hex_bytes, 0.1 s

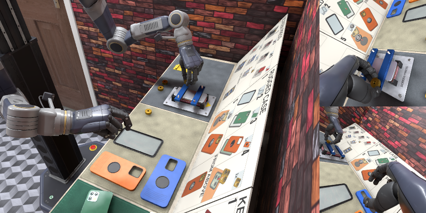R -132 493 468, 51 85 15, 81 -53 24, 37, tips 15 20 125, 24 73 125, 6 73 125, -10 40 66, -21 39 59. L 94 567 809, 0 100 0, -40 0 92, 18, tips 16 -30 124, 24 -63 125, 6 -61 125, -10 -42 57, -22 -41 51. Base. Camera 635, -2 66 75, 100 3 0

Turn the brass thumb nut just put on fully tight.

8008008008008008009CE8008008008008008008008008008008008008008008007FE80280A7FC7F8A88F937FB80D7F8800800800800800800800800800800800800800800800
